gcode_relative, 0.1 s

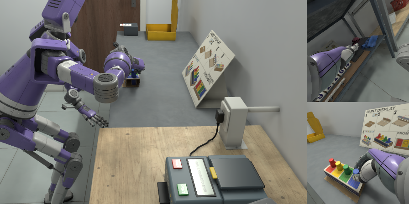R 478 -38 935, -2 62 -78, 100 4 0, 16, tips 16 31 124, 24 62 125, 7 62 125, -10 43 56. L 245 53 554, 15 -15 -98, -71 67 -22, 29, tips 56 -104 74, 27 -143 97, 4 -153 102, -18 -145 98. Base. Camera 127 -1516 1566, 26 84 -47, 96 -28 3

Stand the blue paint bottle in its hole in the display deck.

T1 G91 G1 X0.0 Y0.0 Z0.0 A0.0 B0.0 C0.0 S20.3
T1 M100 (thumb) 0.1 -1.3 0.1
T1 M100 (index) 0.1 1.6 0.1
T1 M100 (middle) 0.0 1.6 0.1
T2 G91 G1 X0.0 Y0.0 Z0.0 A0.0 B0.0 C0.0 S29.4
